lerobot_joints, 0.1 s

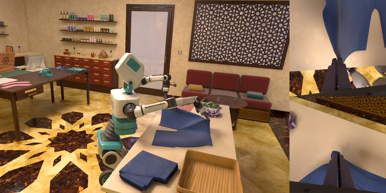R joints 108 17 -120 48 -82 49 -130, 785 -201 109, 65 0 -76, -21 -96 -18, 4. L joints 113 22 -88 80 113 -102 31, 470 83 178, -3 -5 -100, -50 -86 6, 3. Torso joints 215. Base. Camera -349 -1710 857, 30 90 -30, 95 -30 5
{"right_j1.pos": 108.4, "right_j2.pos": 16.6, "right_j3.pos": -120.2, "right_j4.pos": 48.1, "right_j5.pos": -82.0, "right_j6.pos": 49.1, "right_j7.pos": -129.7, "right_grip.pos": 3, "left_j1.pos": 113.1, "left_j2.pos": 22.3, "left_j3.pos": -87.7, "left_j4.pos": 80.0, "left_j5.pos": 112.9, "left_j6.pos": -102.4, "left_j7.pos": 31.0, "left_grip.pos": 2, "t1.pos": 215.1, "forward.pos": 0.0, "left.pos": 0.0, "turn_left.pos": 0.0}

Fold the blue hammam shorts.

{"right_j1.pos": 110.2, "right_j2.pos": 20.2, "right_j3.pos": -119.1, "right_j4.pos": 51.0, "right_j5.pos": -80.9, "right_j6.pos": 49.8, "right_j7.pos": -130.2, "right_grip.pos": 4, "left_j1.pos": 115.1, "left_j2.pos": 18.6, "left_j3.pos": -85.7, "left_j4.pos": 77.7, "left_j5.pos": 115.2, "left_j6.pos": -104.1, "left_j7.pos": 33.8, "left_grip.pos": 3, "t1.pos": 215.1, "forward.pos": 0.0, "left.pos": 0.0, "turn_left.pos": 0.0}
